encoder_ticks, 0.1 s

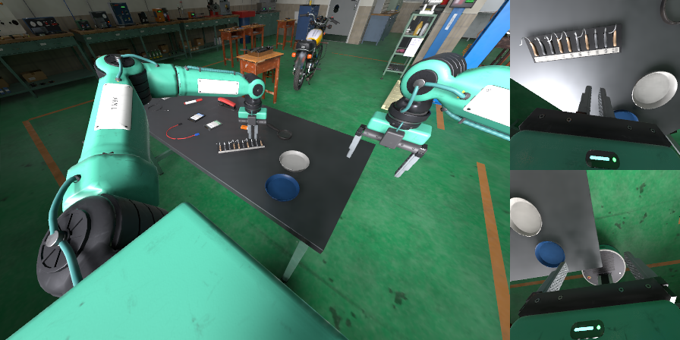R joints 106 16 -92 89 -75 93 -107, 578 10 252, 0 0 -100, 0 -100 0, 110. L joints 115 60 -124 90 102 -78 58, 607 454 129, -1 0 -100, 55 -84 -1, 14. Torso joints 576. Camera 119 52 568, 54 43 -72, 62 -78 0
3250,2226,1001,3055,1193,3102,830,110,3352,2734,636,3077,3211,1159,2711,14,576

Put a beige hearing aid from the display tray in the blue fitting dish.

3250,2226,1001,3055,1193,3102,830,110,3286,2666,654,2948,3233,1185,2735,14,576
